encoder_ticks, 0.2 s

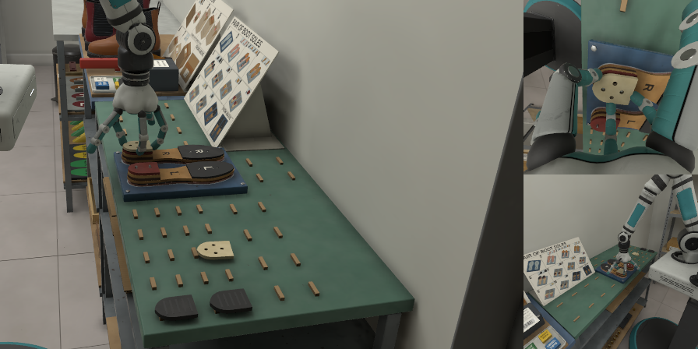R joints -24 18 136 1 27 60, 387 147 64, -1 0 -100, 80 -60 -1, 55, tips 0 -34 147, 112 -36 129, 26 33 147, -18 25 147, -112 -37 129. Torso joints 719. Base. Camera 392 -1233 641, 19 89 -42, 98 -18 8
1779,2248,3597,2060,2350,2727,55,0,-34,147,112,-36,129,26,33,147,-18,25,147,-112,-37,129,719,0,0,2048

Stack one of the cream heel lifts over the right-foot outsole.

1780,2250,3597,2060,2348,2726,42,0,-29,145,112,-36,129,21,34,146,-18,24,146,-112,-37,129,719,0,0,2048
